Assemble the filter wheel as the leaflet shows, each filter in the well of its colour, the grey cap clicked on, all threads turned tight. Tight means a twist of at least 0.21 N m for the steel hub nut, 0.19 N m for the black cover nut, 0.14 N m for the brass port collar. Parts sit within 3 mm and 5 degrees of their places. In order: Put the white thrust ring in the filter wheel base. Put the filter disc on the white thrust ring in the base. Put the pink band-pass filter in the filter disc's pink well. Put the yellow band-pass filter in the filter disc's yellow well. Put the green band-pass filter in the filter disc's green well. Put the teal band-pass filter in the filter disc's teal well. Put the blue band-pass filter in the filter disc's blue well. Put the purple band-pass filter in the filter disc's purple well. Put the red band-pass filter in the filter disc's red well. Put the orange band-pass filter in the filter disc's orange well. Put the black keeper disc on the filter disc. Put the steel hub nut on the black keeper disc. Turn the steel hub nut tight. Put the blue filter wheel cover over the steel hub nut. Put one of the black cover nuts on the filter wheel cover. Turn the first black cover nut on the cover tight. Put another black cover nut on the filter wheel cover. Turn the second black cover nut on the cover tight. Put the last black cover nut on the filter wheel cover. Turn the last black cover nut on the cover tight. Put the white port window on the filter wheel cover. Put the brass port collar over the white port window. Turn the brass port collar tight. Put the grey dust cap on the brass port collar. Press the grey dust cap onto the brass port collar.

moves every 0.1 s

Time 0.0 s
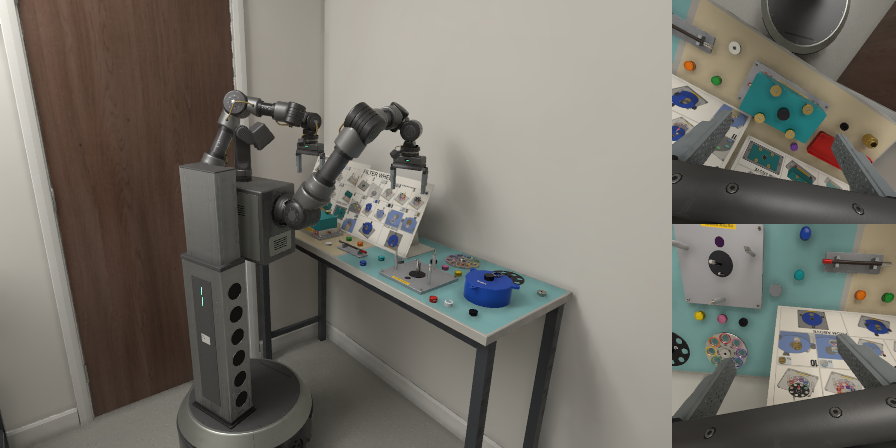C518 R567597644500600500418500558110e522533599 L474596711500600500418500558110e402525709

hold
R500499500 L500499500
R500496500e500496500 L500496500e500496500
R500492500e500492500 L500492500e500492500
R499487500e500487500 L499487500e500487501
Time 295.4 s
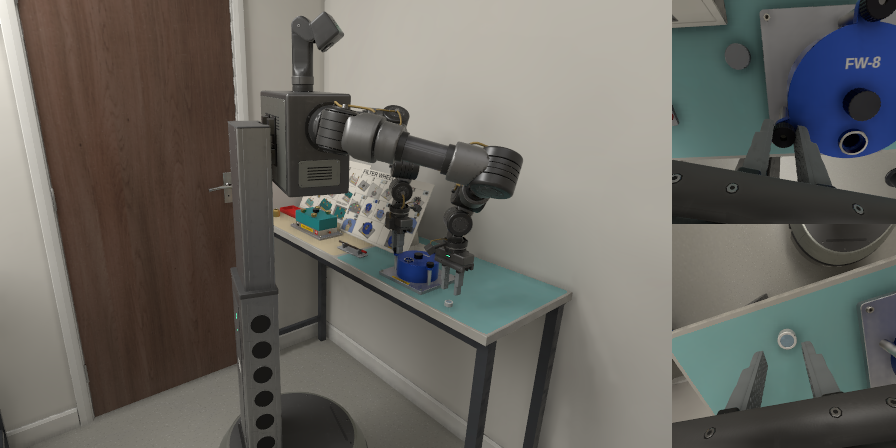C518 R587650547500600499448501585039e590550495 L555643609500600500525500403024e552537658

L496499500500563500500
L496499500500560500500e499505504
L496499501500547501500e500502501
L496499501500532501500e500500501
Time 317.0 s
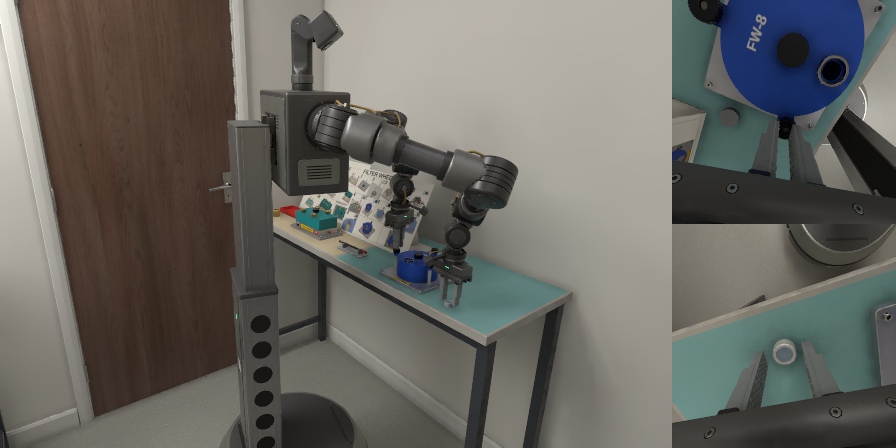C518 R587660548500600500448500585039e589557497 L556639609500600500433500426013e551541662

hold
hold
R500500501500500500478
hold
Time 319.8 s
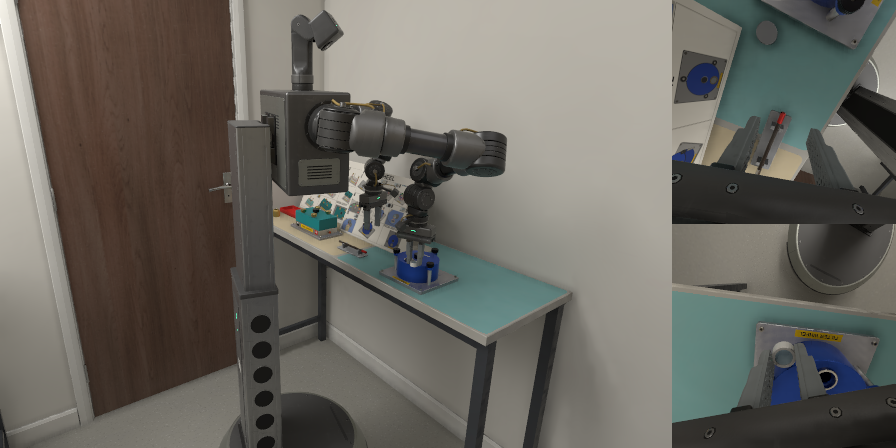C518 R563639577500600499414500552023e595544533 L533631642500600500433500426052e540534696

R498488547501486500500 L465503551
R500497531501491500500 L466503551
R500504515 L467503550
R500506504 L466502549
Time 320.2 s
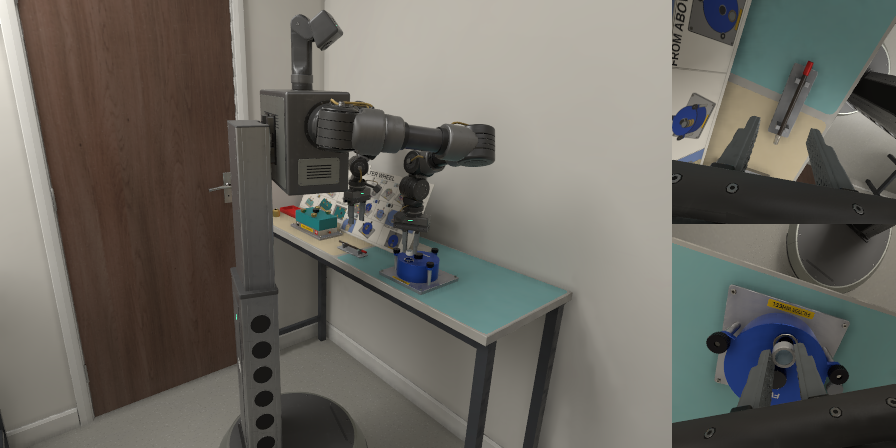C518 R563637591500600500408500540023e593543545 L520632662500600499433499426052e523536716

L465502550e436499549
L465502550
L465502550
L464501550
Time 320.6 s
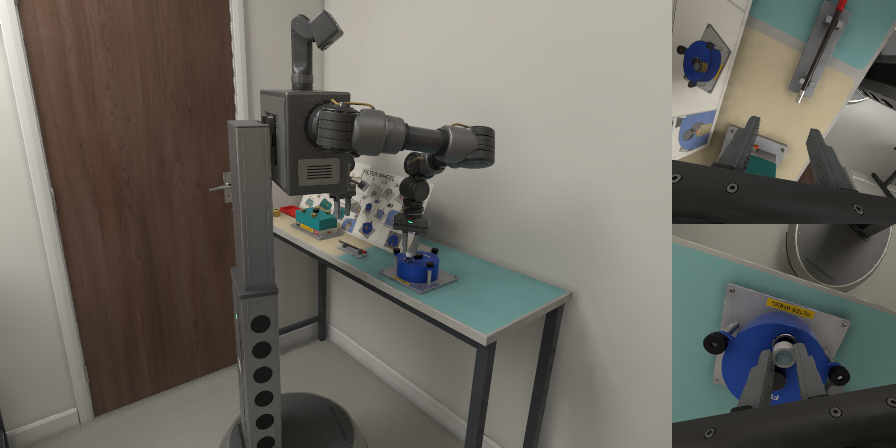C518 R563638591500600500408500540023e593543545 L506633681499600499432499426052e495536734

L463500550501501500500e405502528
L463499549
L462499548
L462499549
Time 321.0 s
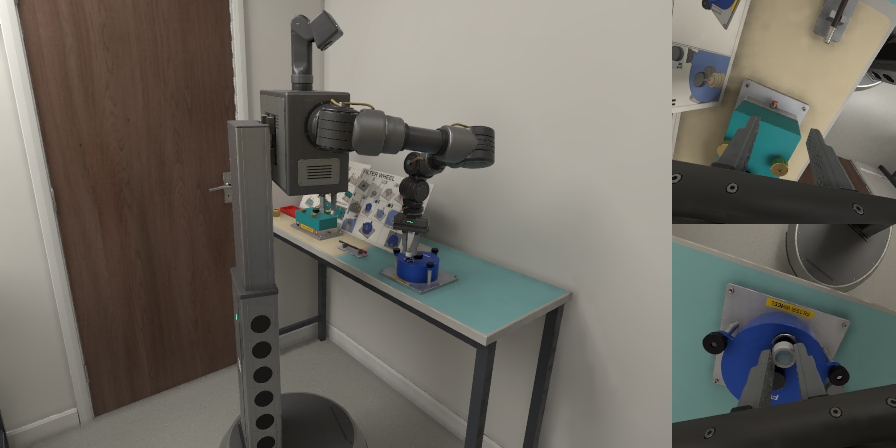C518 R563638591500600500408500540023e593543545 L492633700500600500432500427052e458536742

L462499548
L462500548
L462500549
L462501548
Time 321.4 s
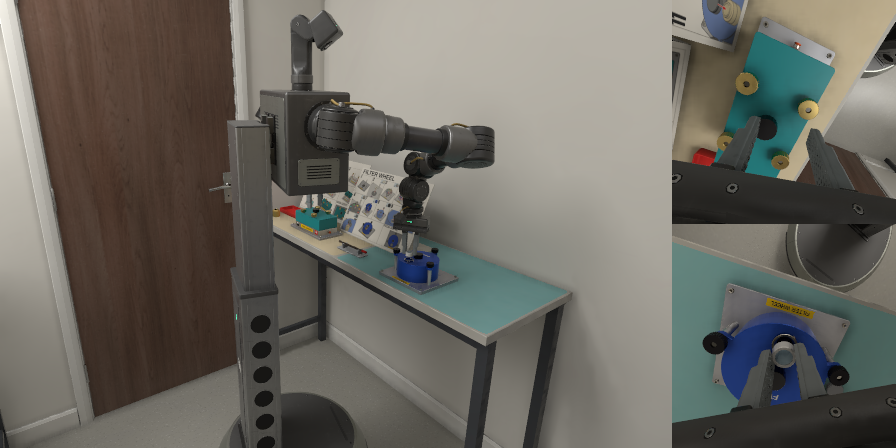C518 R563638591500600500408500540023e593543545 L477633718500600500432500427052e427534737

L462501548e449502478
L463502548
L463502548
L463503548
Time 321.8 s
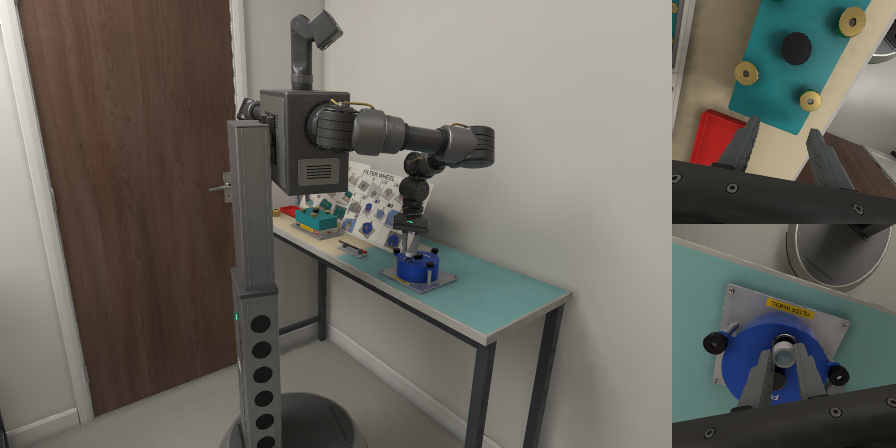C518 R563638591500600500408500540023e593543545 L462634737500600500432500427052e410534729

L462503548e482500489
L463503548e489501493
L463503547500501500500e494500496
L469503541e500499500
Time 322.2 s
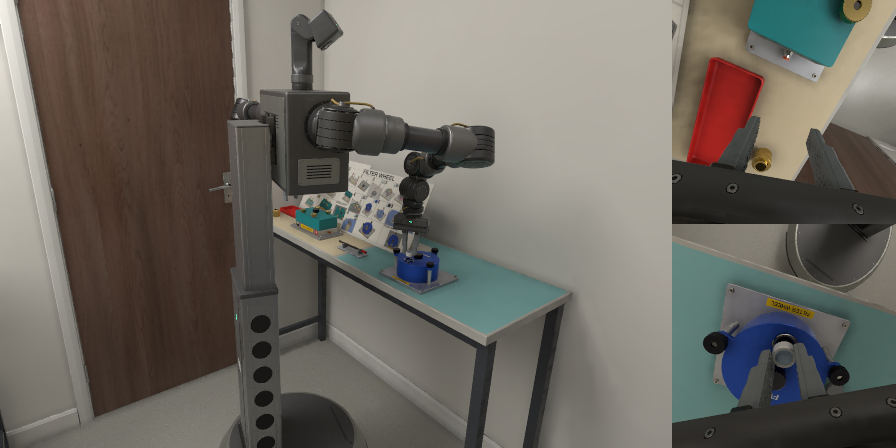C518 R563638591500600500408500540023e593543545 L447635755500600499432499427052e405534726

L475503532e503498502
L480503527e508490505
L479505527e517479511
L478509529e526478515
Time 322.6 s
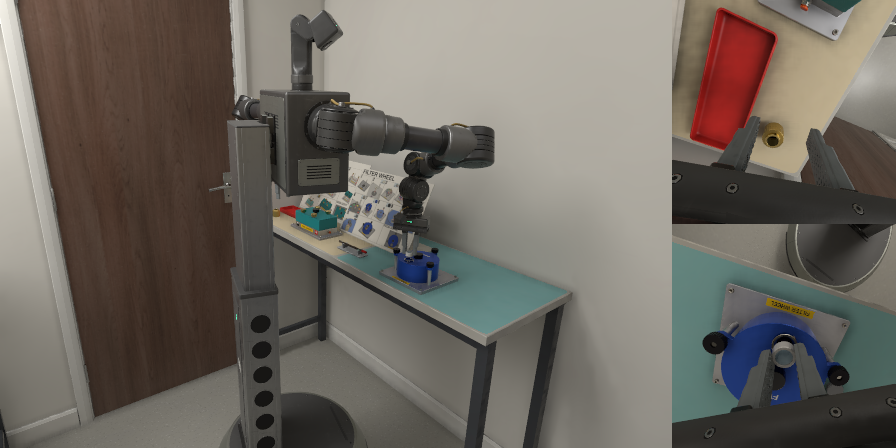C518 R563638591500600500408500540023e593543546 L438637767500600499431500427052e408531728

L476512531e530486515
L479516527e525500513
L484519519e520509509
L491514510
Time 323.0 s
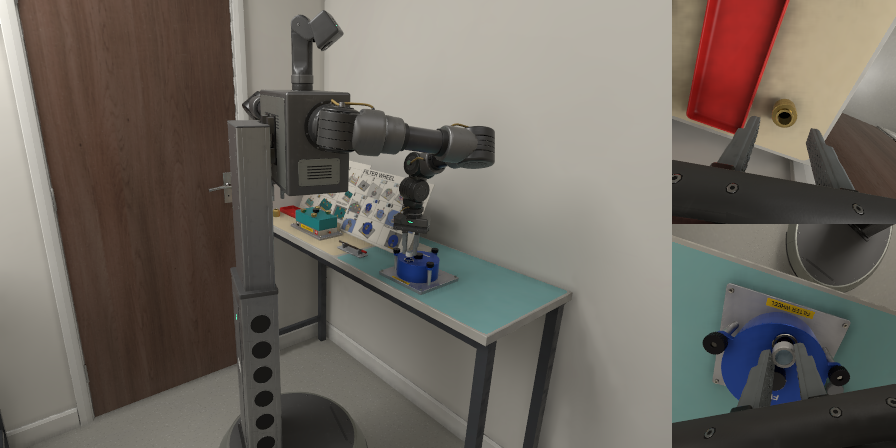C518 R563638591500600500408500540023e593543545 L430642778500600499431499428052e418529733

L495507503
hold
hold
hold
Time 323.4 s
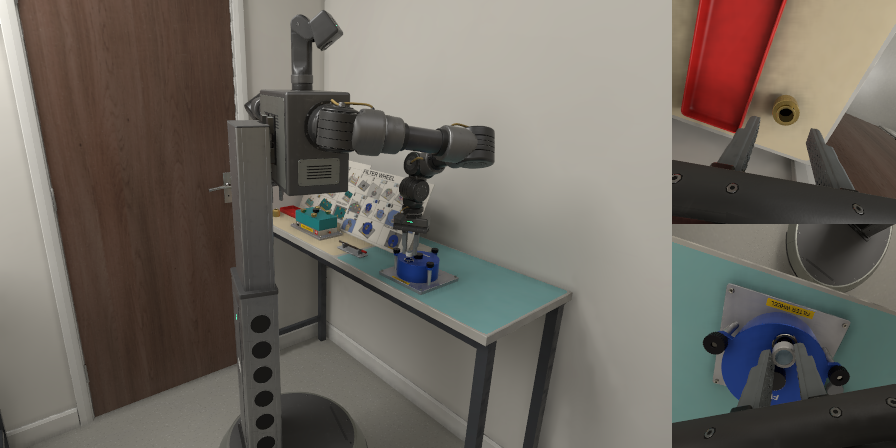C518 R563638591500600500408500540023e593543545 L428644778500600500431500428052e419530734

R500506500
R499511500
R499513500 L500500500
R499510500
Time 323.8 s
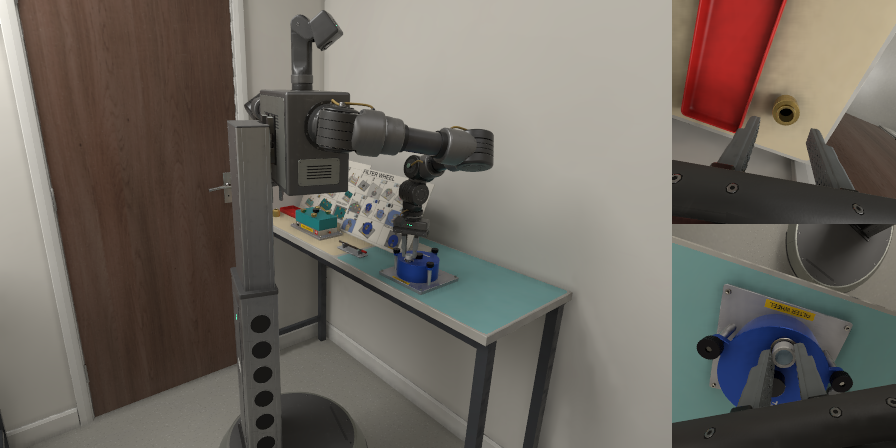C518 R562641591500600500408500540023e593546546 L428644778500600500431500427052e419530734

R500506499
hold
hold
hold
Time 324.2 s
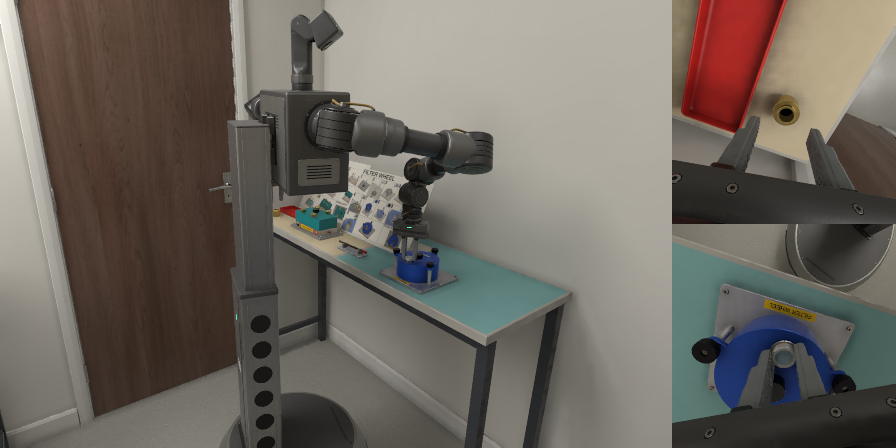C518 R563643591500600500408500540023e593547545 L428644778500600500431500427052e419530734

L500509498
L500519497
L500526497
L500526499501500500500
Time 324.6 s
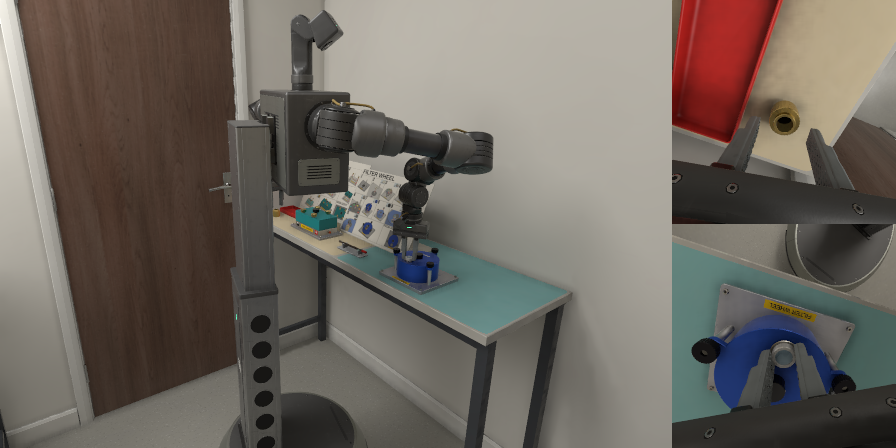C518 R563643591500600500408500540023e593547545 L428652778500600499431499427052e423533735

L500524499
L499519499
L499511499
hold
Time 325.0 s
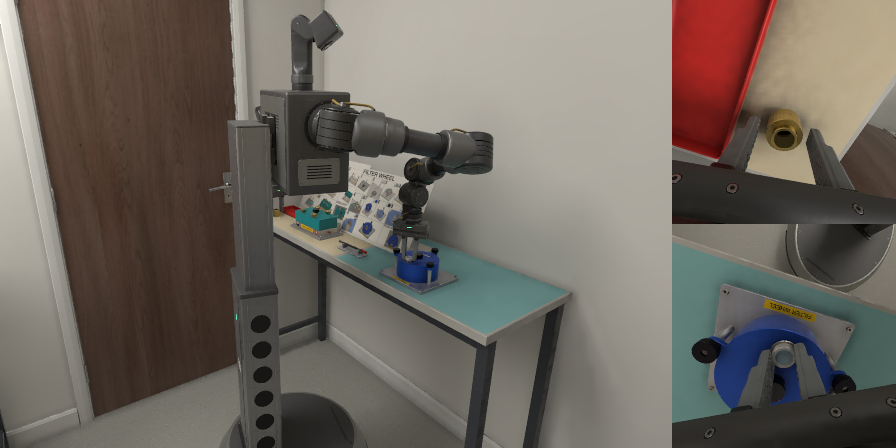C518 R563643591500600500408500540023e593547545 L428658778500600500431500428052e428537737

hold
L500500500500500500478
hold
hold
L500499499
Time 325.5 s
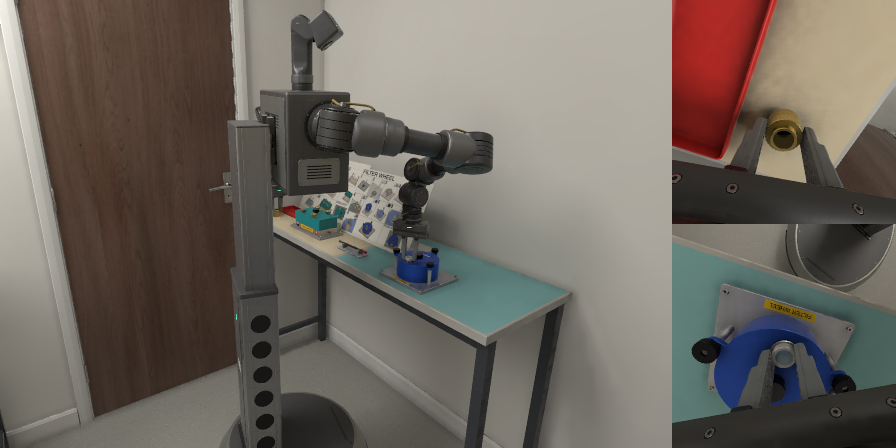C518 R563643591500600500408500540023e593547545 L428658778500600500431500428038e429538737

hold
hold
L500499500500500500490
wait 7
L499498499
hold
hold
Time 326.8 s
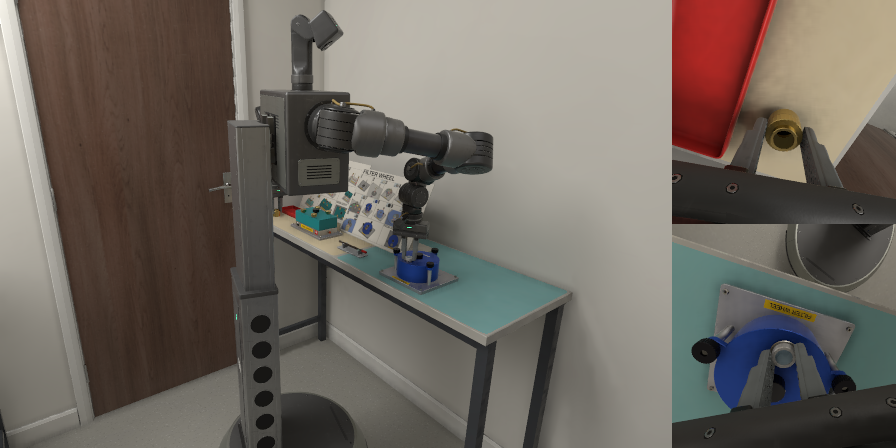C518 R563643591500600500408500540023e593547545 L428658778500600500431500428038e428538737

L500499499
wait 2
R500500499499500500510 L500499499
R500500499499500500506
hold
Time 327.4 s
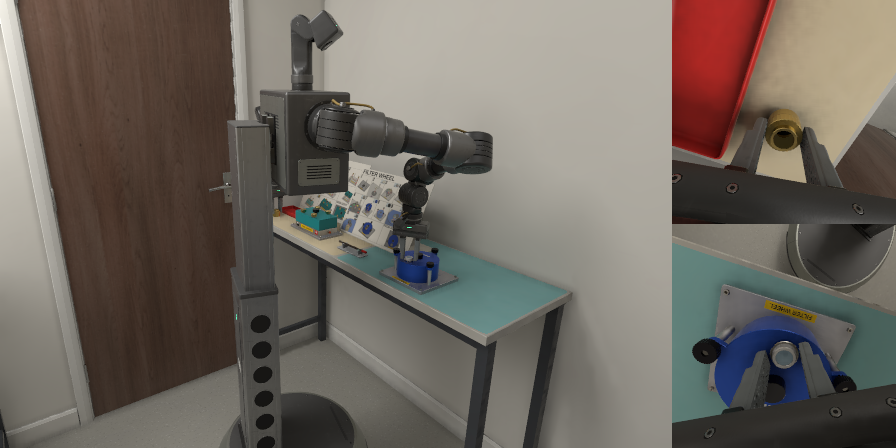C518 R563643591500600500408500540030e593547546 L428658777500600500431500428038e428538737

hold
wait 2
R501495499 L500494499
R503486499501499500500 L500486498
R513481495501496500500 L503479491500497500500
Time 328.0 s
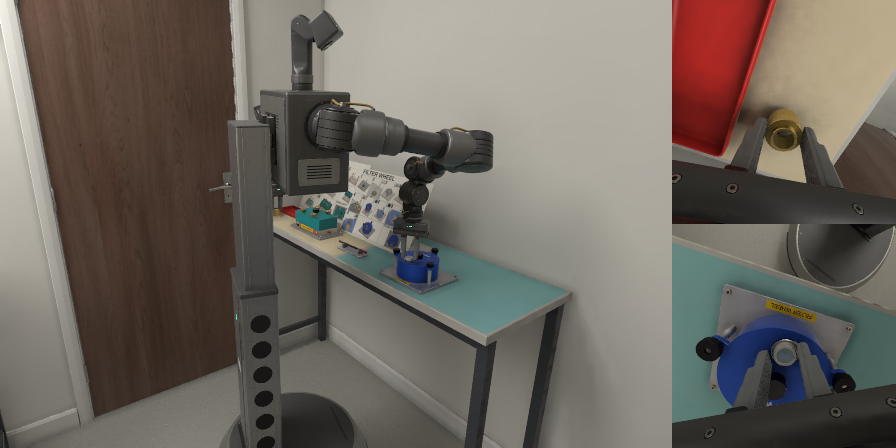C518 R563641591500600500408500539029e593546545 L428656777500600500431500428038e427536736

R529484489500493500500 L507476478500492500500
R544490483500491500518e507481470 L513479463501487501500
R554495480500489500500 L517484450501484501500
R558498478500488500500 L520490443501481501500
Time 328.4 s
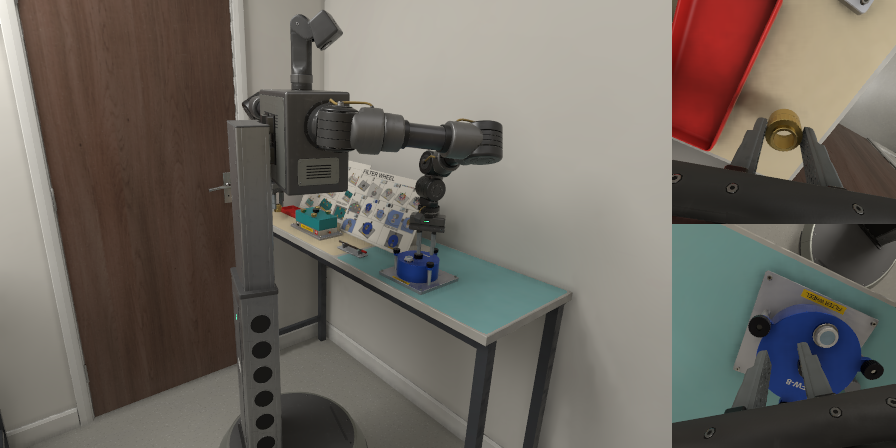C518 R578636586500600500404500529037e596539535 L433649765499600501443500418038e416528732

R559500478500488500500 L520494441500480501500
R559500479500488500500 L521496442500480501500
R559500479500488500500 L520498442500480502500
R556502480500488500500e501493492 L521498442500479502500
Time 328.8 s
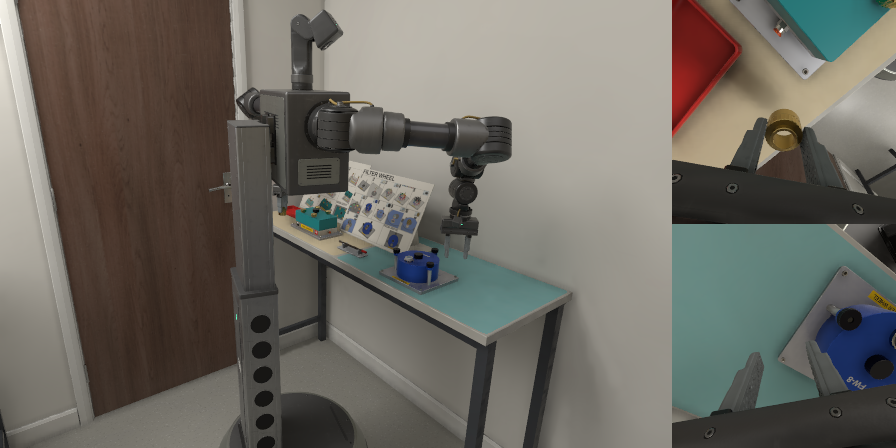C518 R601636578499600500401500513047e596536526 L441647743496600502467500406038e412525730

R550507481500489500500 L524498442500479502500
R539514486500490499500 L528498443500479501500
R523520492500492499500 L531499446500479501500
R510519497500495499500 L534499448499479501500
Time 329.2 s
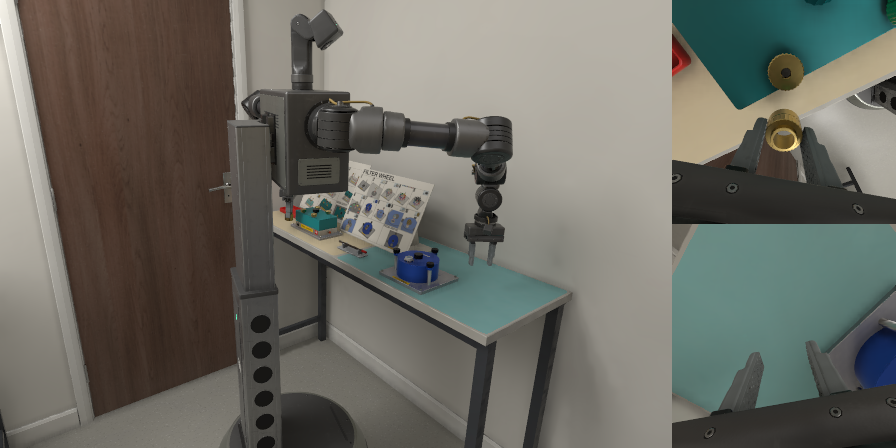C518 R617640572500600500400500499047e596537526 L451646721494600501494501400038e418528733

R503511499 L537498450499479501500
L538498451499479501500
R500500499500500500500 L539498452500479502500
L540499452500479502500
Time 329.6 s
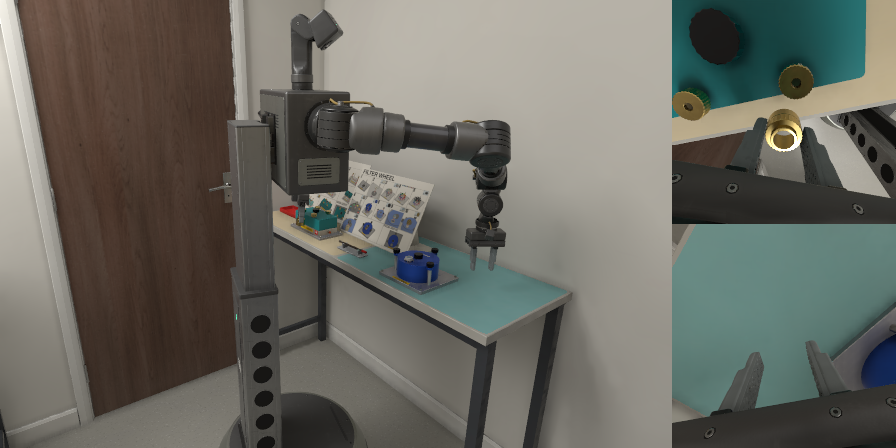C518 R617643572500600500400500498047e596539527 L466646702492600498522500402038e436539739

L542498452500478502500e579535505
L542498455499478501500e579527499
R500500500 L542498458499478501500
L541498460499478501500
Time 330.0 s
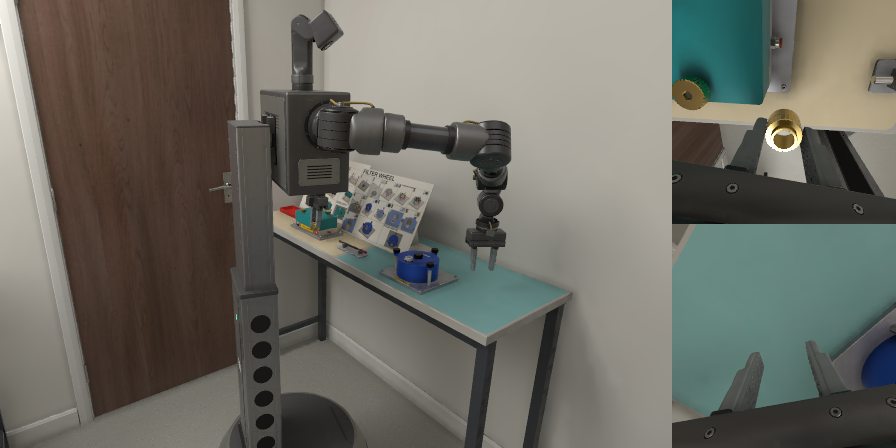C518 R618643572500600499400500498047e596539526 L482645685491600495548500412038e466551739

L540496460500478501500
L539494459500478500500
L537492457500478499500e574503470
L535491458500478499500e573493466
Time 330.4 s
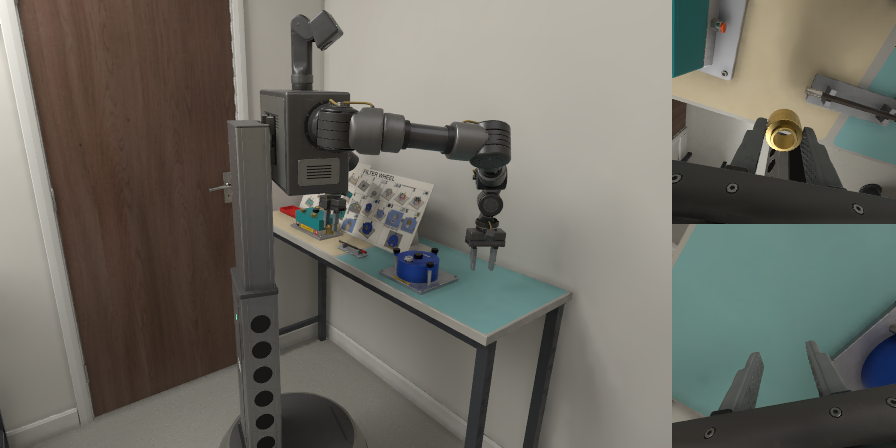C518 R617643572500600499400500498047e596539526 L498644669493599493571500430038e494556731

L534490458501478499500
L533490458501478500500
L533489457501478500500e562485452
L532489459501478499500e557479451
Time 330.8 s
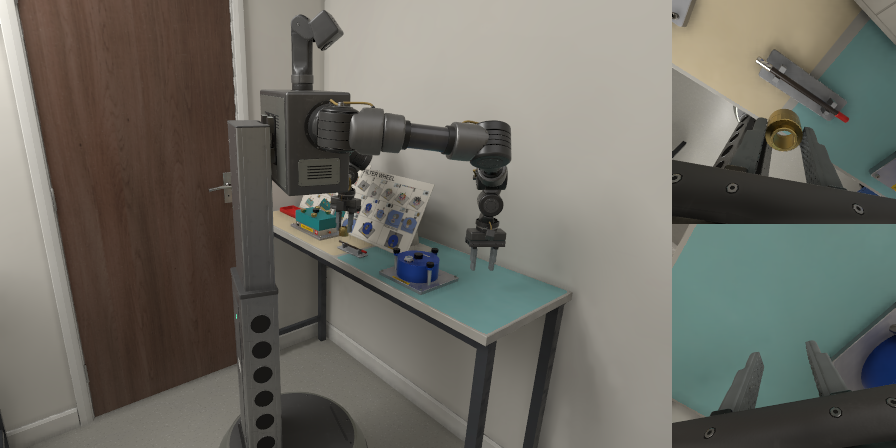C518 R617643572500600500400500498047e596539526 L511640653496600493588500453038e520552715

L532489459501478499500
L532490459501478500500
L532489459501478500500
L531490460501478499500
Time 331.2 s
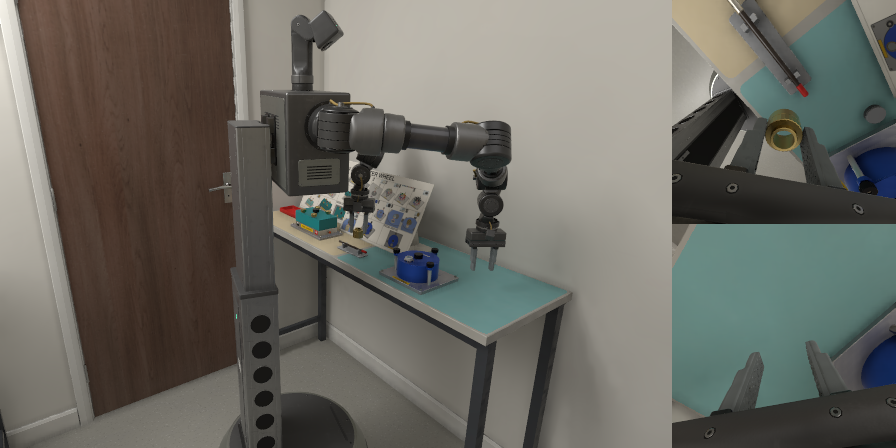C518 R617643572500600500400500498047e596539526 L524636638498600494598501481038e538546697

L531490460501479499500e525486455
L531490461501479500500e523477453
L532489461501479500500e520476453
L531490461501479500500e516481458
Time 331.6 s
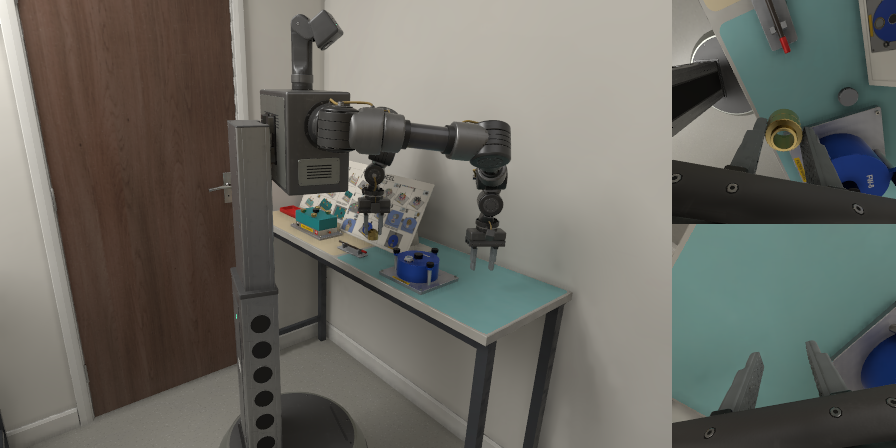C518 R618643572500600500400500498047e596539527 L536632623500600496600500509038e547538679

L531490460501478500500
L531490461501478500500
L531491462501479500500
L531492462501479500500
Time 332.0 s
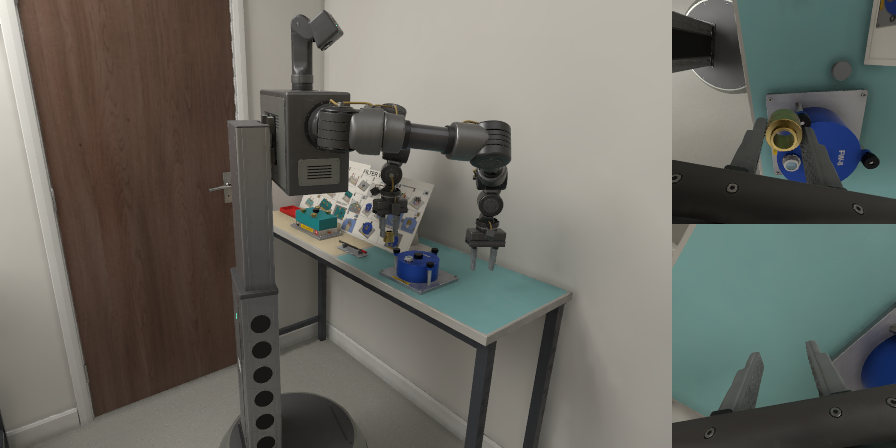C518 R617643572500600500400500498047e596539526 L549629607501600498593500538038e552535664

L530493462501479500500
L528499465501480500500
L524506469501483500500
L517514478501487500500
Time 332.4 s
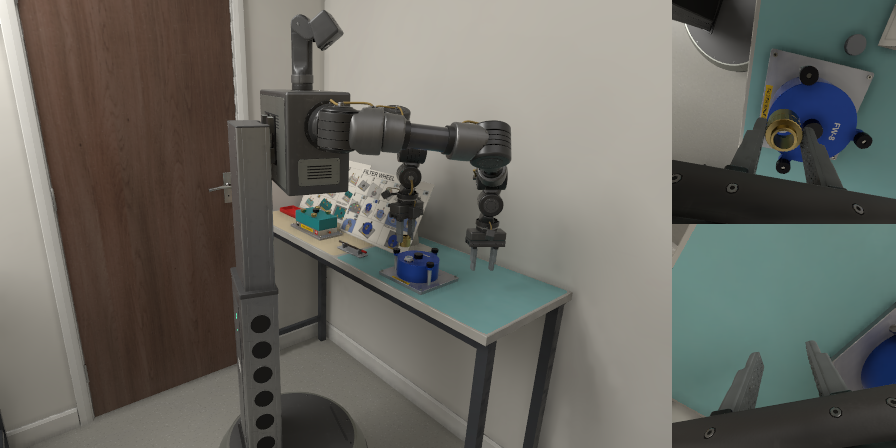C518 R617643572500600500400500498047e596539526 L560628594500600500579500561038e553536649

L509518489500493500500
L503516497500497500500
L500509500
hold
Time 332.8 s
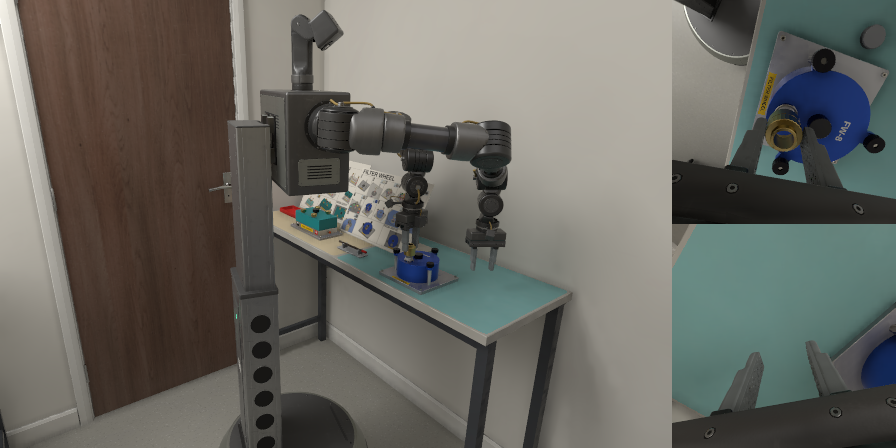C518 R618643572500600500400500498047e596539526 L562634591500600500575500566038e553541645

hold
hold
hold
hold
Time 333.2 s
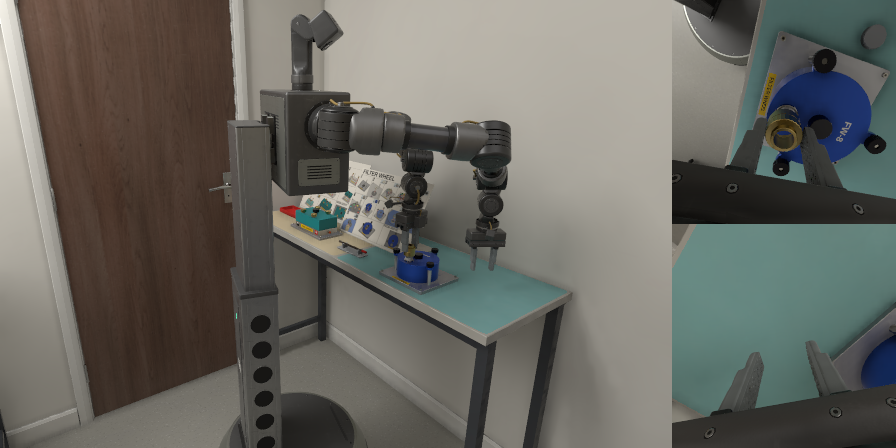C518 R617643572500600500400500498047e596539526 L562634590500600500575500566038e553541645

L500500502
hold
L500500501
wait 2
L500501500
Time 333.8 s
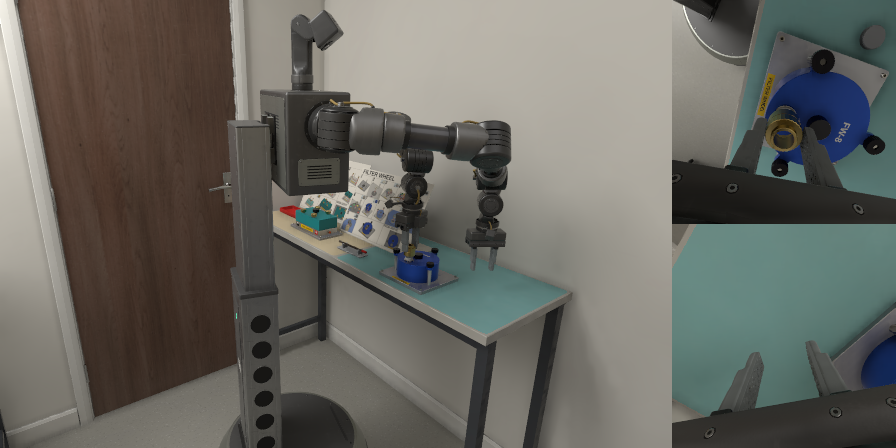C518 R617643572500600500400500498047e596539526 L562634591500600500575500566038e553541645

L500502501
L500504501
L500505501e500500499
L500505500
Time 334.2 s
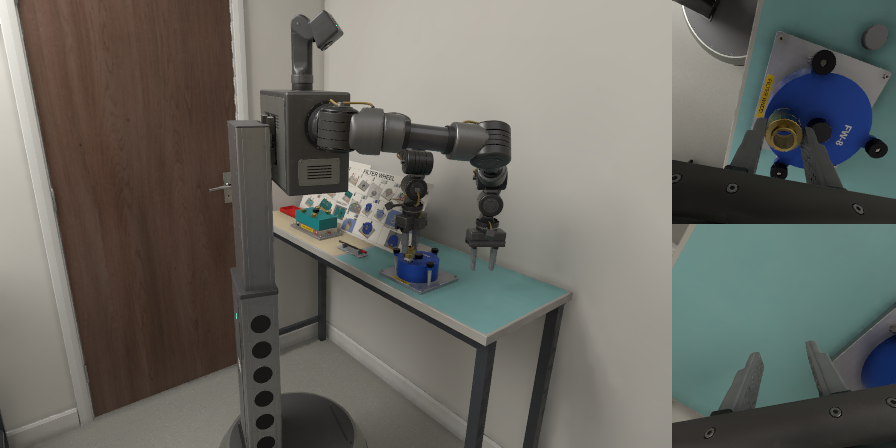C518 R617643572500600500400500498047e596539526 L562636591500600500575500566038e552542645

L500504500
L500504499
L500505500
L500505500
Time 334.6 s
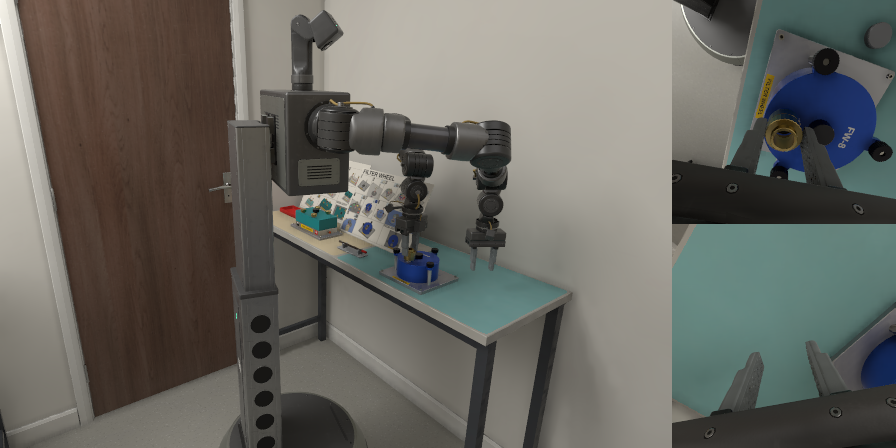C518 R617643572500600500400500498047e596539526 L563638591500600500575500566038e552543644

L500505501
L500504500
hold
L500499500
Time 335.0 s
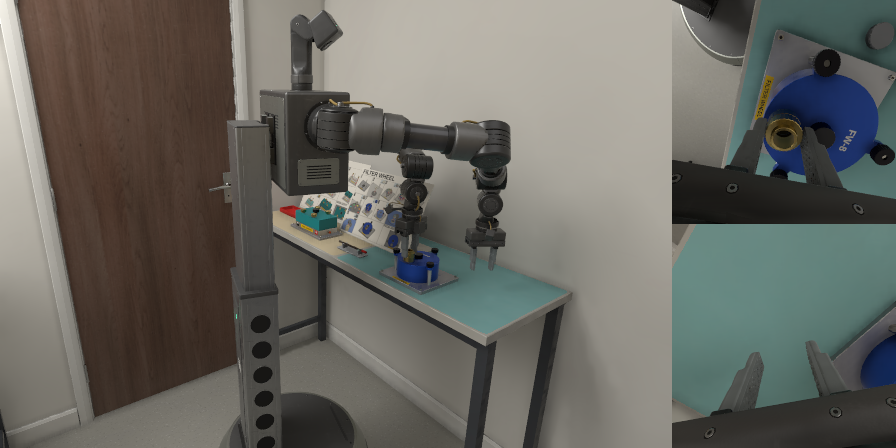C518 R617643572500600500400500498047e596539526 L562639591500600500575500566038e552544644

hold
hold
hold
hold
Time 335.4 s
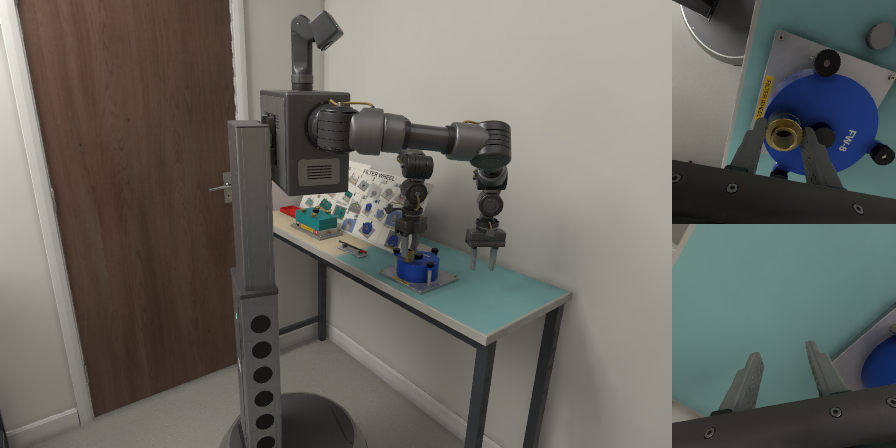C518 R617643572500600500400500498047e596539526 L562639591500600500575500566038e552544644

hold
L500500500500522500500
L500500500500543500500
L500500500500557500500
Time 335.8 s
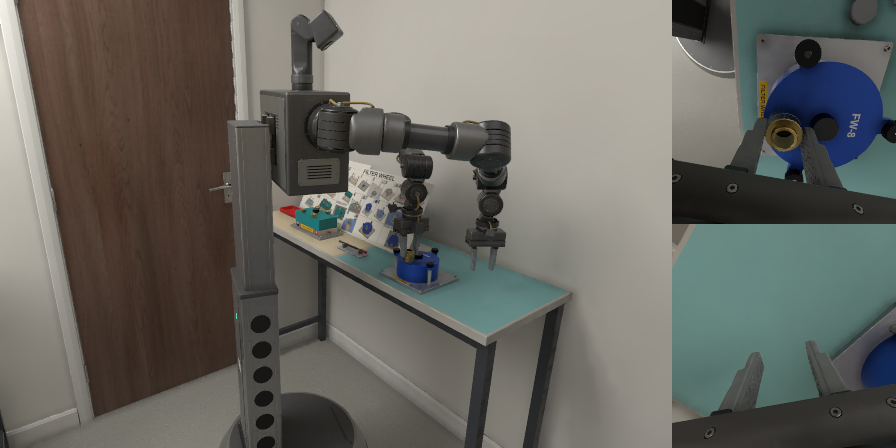C518 R617643572500600500400500498047e596539526 L562639591500600500593500536038e552542644

L500500500500558500500e501493496
L500500500500558500500e500501500
L500500500500559500500
L500500500500559500500e500501499
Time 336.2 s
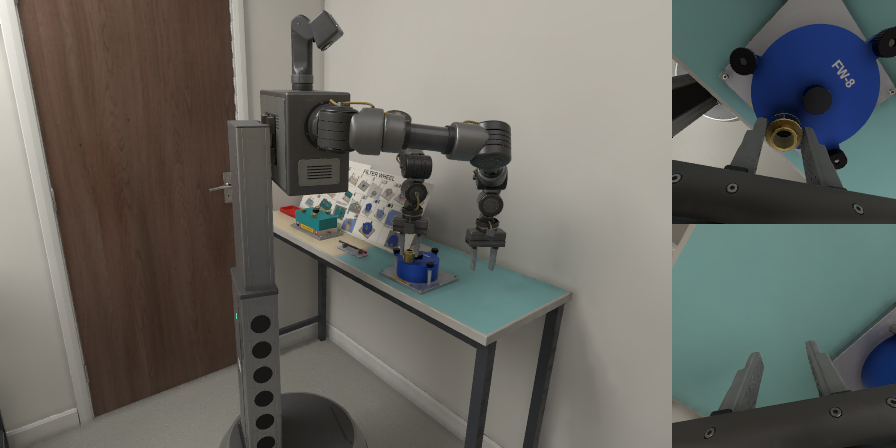C518 R618643572500600500400500498047e596539526 L562639591500600500591500459038e553540643

L500500500500558500500e500501500
L500500500500558500500e500504501
L500500500500556500500
L500500500500544500500e500499499
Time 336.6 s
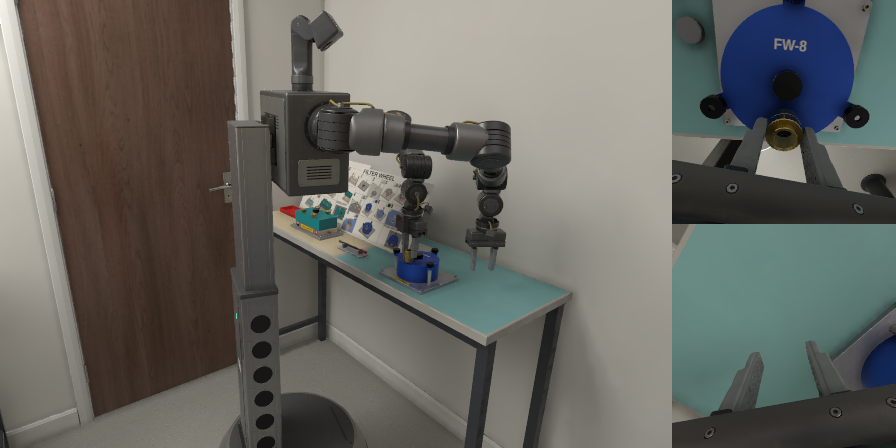C518 R617643572500600500400500498047e596539526 L562639591500600500539500408038e553540643

L500500500500531500500e500503500
L500500500500522500500
L500500500500519500500
L500500500500519500500
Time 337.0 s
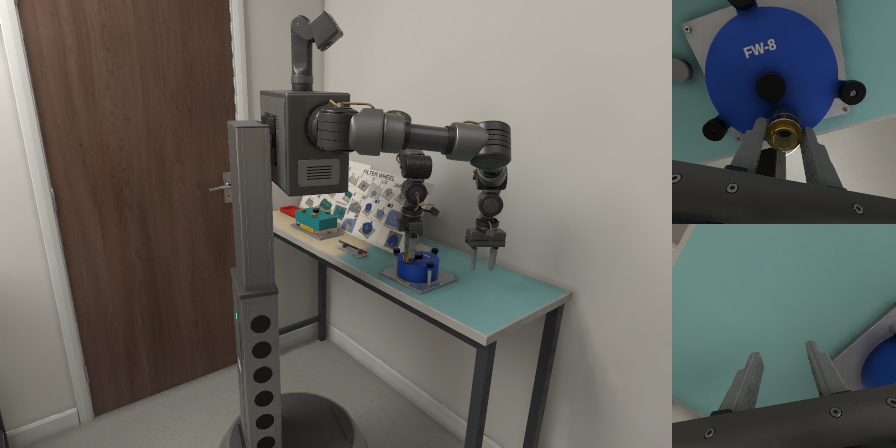C518 R617643572500600500400500498047e596539526 L562639591500600500509500400038e553540643

L500500500500522500500e500502500
L500500500500534500500
L500500500500547500500e500502500
L500500500500555500500e500500499
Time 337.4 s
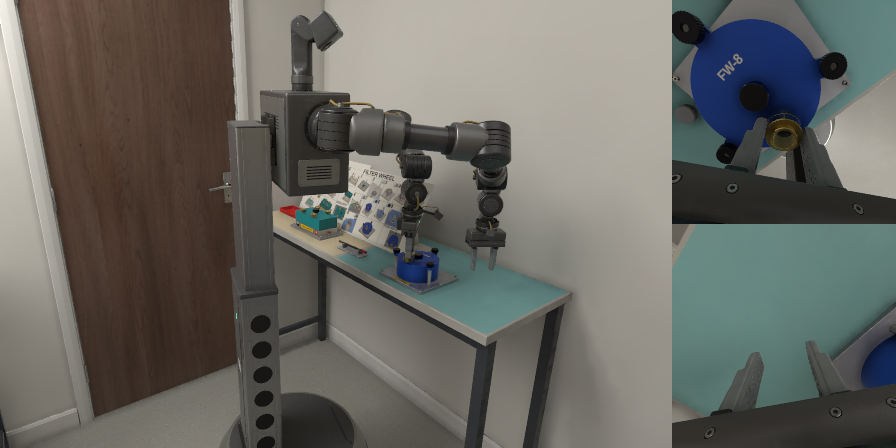C518 R617643572500600500400500498047e596539526 L562639591500600500461500408038e553540643

L500500500500558500500e499504503
L500500500500559500500
L500500500500559500500e500501500
L500500500500559500500e500500501
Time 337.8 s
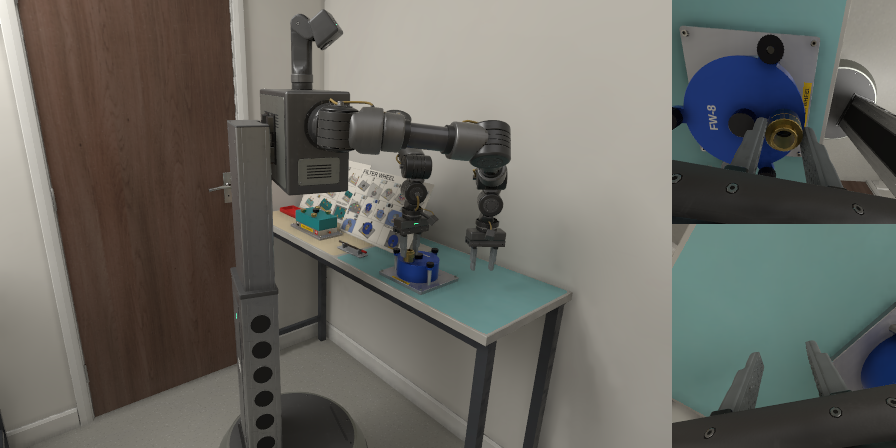C518 R617643572500600500400500498047e596539527 L562639591500600500407500462038e552540643

L500500500500558500500e500502501
L500500500500559500500e500499500
L500500500500558500500e500501500
L500500500500558500500e500502500
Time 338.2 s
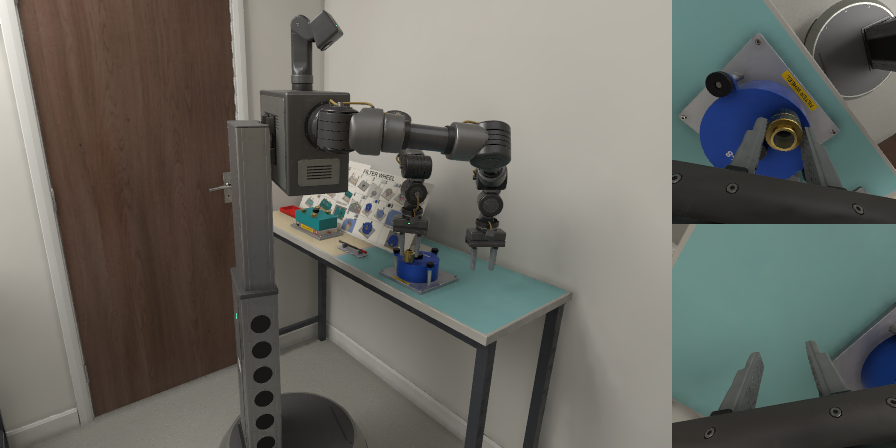C518 R617643572500600500400500498047e596539526 L562639591500600500408500539038e553540643

L500500500500558500500e500500500
L500500500500558500500
L500500500500555500500
L500500500500538500500
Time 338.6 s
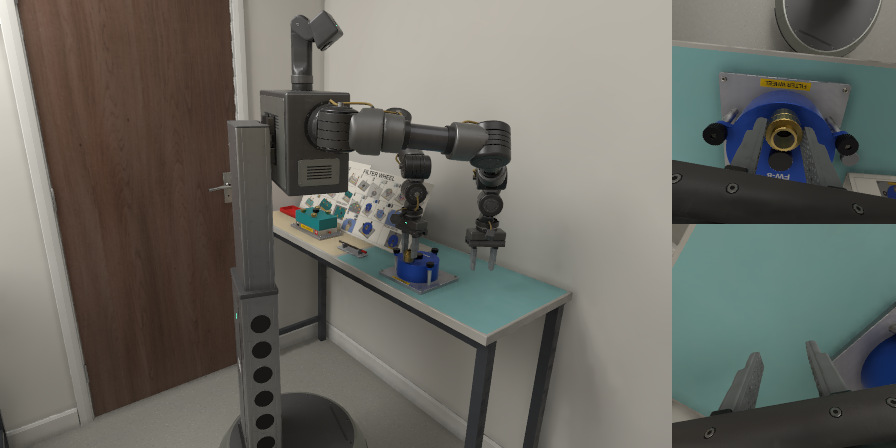C518 R617643572500600500400500498047e596539526 L562640591500600500458500591038e553538642

hold
hold
hold
L500500500500477500510
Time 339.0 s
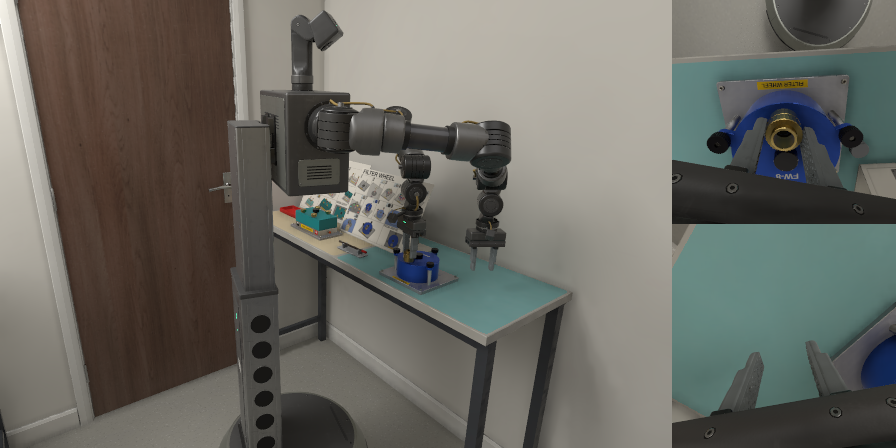C518 R617643572500600500400500498047e596539526 L562640591500600500464500593038e553537641

L500500500500454500508
L500500500500440500500
L500500500500439500500
L500500500500438500500
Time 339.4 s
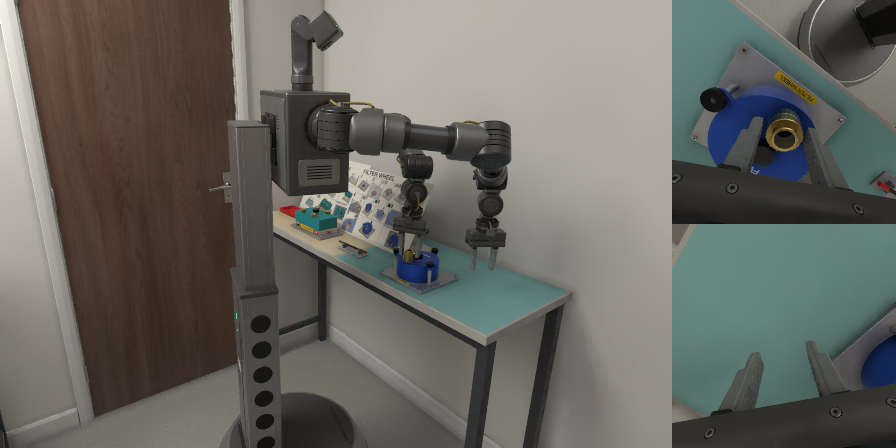C518 R617643572500600500400500498047e596539526 L563640591500600500409500542046e552543644

L500500500500438500500
L500501500500438500500e498512503
L500500500500439500500e499506501
L499500500500440500500e500500500
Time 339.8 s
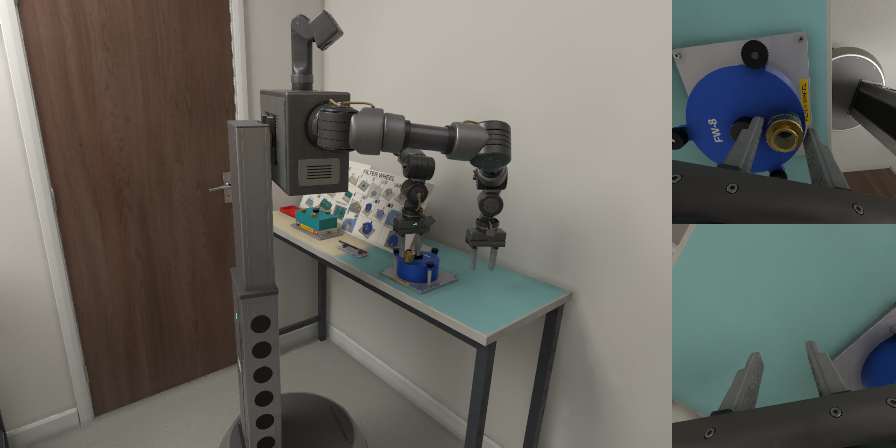C518 R618643572500600500400500498047e596539526 L563640591500600500407500462046e552547645

L499500500500439500500e500501500
L500500500500438500500e500499500
L500500500500438500500e500501499
L500499500500438500500e500499500
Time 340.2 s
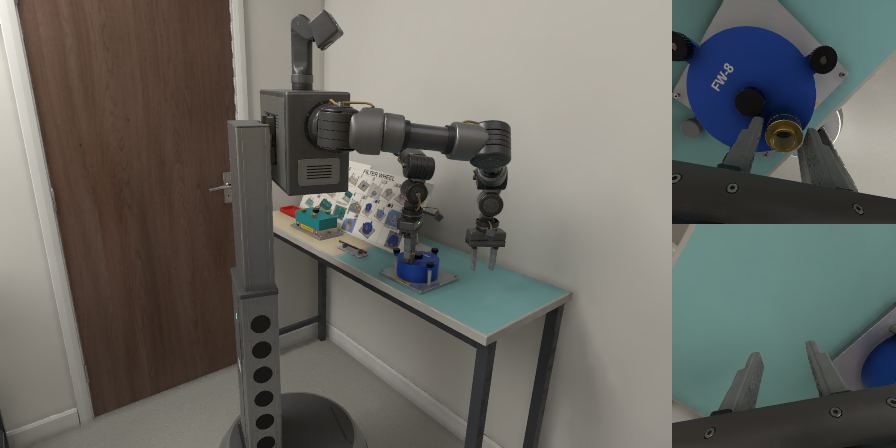C518 R617643572500600500400500498047e596539526 L563640591500600500465500406046e552547646

L499500500500439500500e500501500
L500499500500439500500e501498498
L500500500500439500500e500501500
L500499500500439500500e500499500
